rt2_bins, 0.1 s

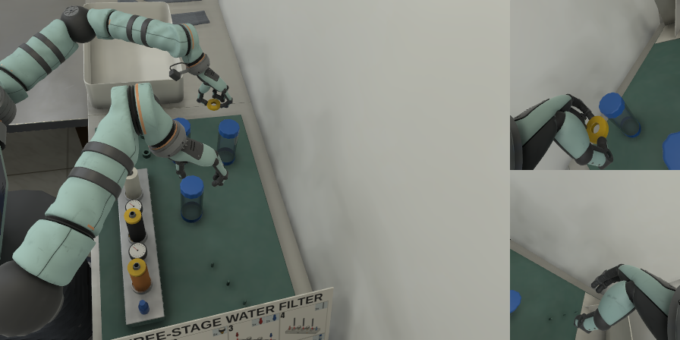R 544 -119 362, 0 0 -100, 95 -30 0, 50, tips 13 8 105, 17 71 106, 4 70 106. L 647 222 183, -5 -13 -99, -93 36 0, 20, tips 14 -16 91, 14 -61 91, 5 -37 54. Base. Camera 462 -525 985, 25 53 -81, 96 -24 14

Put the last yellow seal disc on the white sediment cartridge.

0 128 128 128 128 128 128 96 128 128 128 128 128 128 128 128 128 113 121 135 129 128 117 239 128 128 128 128 128 128 128 128 128 128 128 128
